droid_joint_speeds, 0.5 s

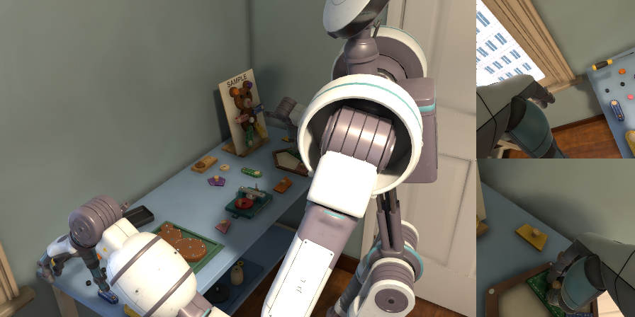R joints -1 34 26 97 0 -100 83, 364 -749 36, -3 5 -100, -31 -95 -4, 9, tips 21 42 153, 34 70 154, 9 73 154. L joints 23 31 6 116 31 -91 8, 624 397 241, 0 0 -100, -100 0 0, 119, tips 21 13 152, 30 -130 154, 6 -130 154. Torso joints 553. Base. Camera -65 1046 1045, 32 -81 -50, -94 -34 -4

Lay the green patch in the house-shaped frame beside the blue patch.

[0.00, 0.00, 0.00, 0.00, 0.00, 0.00, 0.00, 0.88, -0.002, -0.022, 0.005, 0.002, 0.012, 0.003, 0.000, 0.016, 0.004, 0.00, 0.00, 0.00, 0.00, 0.00, 0.00, 0.00, 0.00, 0.000, 0.000, 0.000, 0.000, 0.000, 0.000, 0.000, 0.000, 0.000, 0.000, 0.000, 0.000, 0.000]
